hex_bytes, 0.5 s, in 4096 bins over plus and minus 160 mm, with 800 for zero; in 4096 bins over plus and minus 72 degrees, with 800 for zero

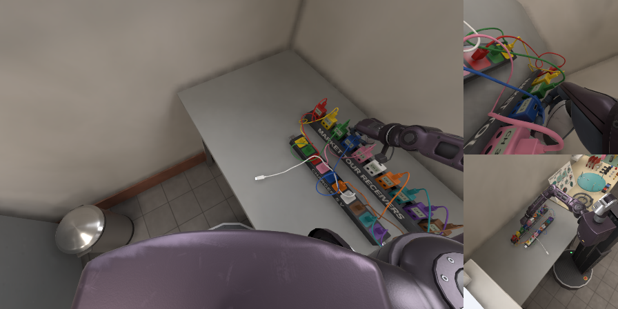R 436 553 347, 20 96 18, -50 -5 86, 4, tips 14 26 90, 16 48 92, 6 38 54, -8 36 48, -18 35 44. Base. Head 0 63. Camera 1434, 0 89 45, 100 0 0

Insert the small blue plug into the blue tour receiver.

8327FB815800800800FFF8008008007FC80C809800800800800800800800800800800800800800800
